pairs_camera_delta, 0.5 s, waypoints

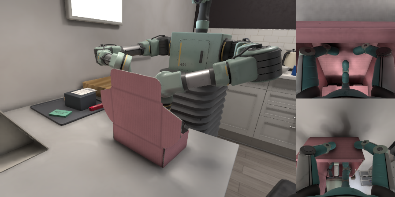R -54 89 730, 20 97 13, 92 -23 31, 54, tips 0 -36 143, 31 15 143, -30 17 142. L 36 181 632, -6 94 33, -16 32 -94, 37, tips 0 28 130, 23 -12 129, -22 -13 130. Base. Camera 381, 5 -94 -34

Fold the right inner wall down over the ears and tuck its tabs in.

R: position x=+1 y=+13 z=+12 rotation rx=+4.0 ry=-2.8 rz=+8.8 grip=-5 thumb thumb_x=+0 thumb_y=+2 thumb_z=-3 index index_x=-3 index_y=+1 index_z=-3 middle middle_x=+2 middle_y=-1 middle_z=-2 | L: position x=+1 y=+7 z=+4 rotation rx=+0.4 ry=+0.2 rz=-0.3 grip=+7 thumb thumb_x=+0 thumb_y=+2 thumb_z=+2 index index_x=+4 index_y=-3 index_z=+3 middle middle_x=-4 middle_y=-2 middle_z=+3 | base forward=+0 left=+0 turn_left=+0.0
